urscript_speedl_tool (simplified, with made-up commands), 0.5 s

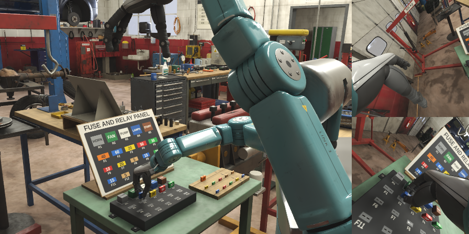R -114 564 1082, -5 100 4, -75 -7 66, 4, tips 15 38 124, 24 56 125, 7 57 125. L -76 31 690, -10 100 2, 98 10 -19, 96, tips 15 12 123, 21 -106 124, 4 -106 125. Base. Camera 639, 0 25 97, 100 -2 0

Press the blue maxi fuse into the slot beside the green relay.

right: speedl(in_tool([0.000, -0.002, 0.009, 0.00, 0.00, 0.04]), a=5)
right: rq_move(255)
right: set_thumb([0.000, 0.000, 0.000])
right: set_index([0.000, 0.000, 0.000])
right: set_middle([0.000, 0.000, 0.000])
left: speedl(in_tool([0.000, 0.000, 0.000, 0.00, 0.00, 0.00]), a=5)
left: rq_move(0)
left: set_thumb([0.000, 0.000, 0.000])
left: set_index([0.000, 0.000, 0.000])
left: set_middle([0.000, 0.000, 0.000])
set_base([0.000, 0.000, 0.000])
